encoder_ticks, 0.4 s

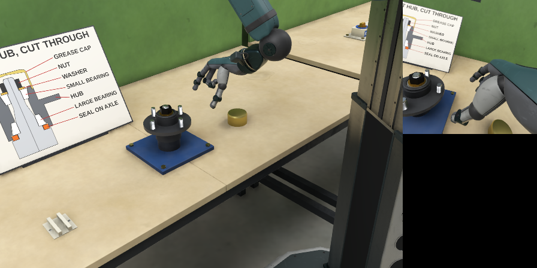R joints 40 89 127 -91 38, 345 -193 127, 52 4 -85, 35 -92 17, 54, tips 15 0 124, 15 94 125, 7 44 74. Torso joints 936. Base. Camera 496 824 599, -12 -86 -50, -99 16 -5
2499,3064,3488,1017,2477,54,15,0,124,15,94,125,7,44,74,936,0,0,2048

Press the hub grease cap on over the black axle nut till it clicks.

2587,3042,3495,1130,2277,54,15,0,124,15,95,125,7,44,74,937,0,0,2048
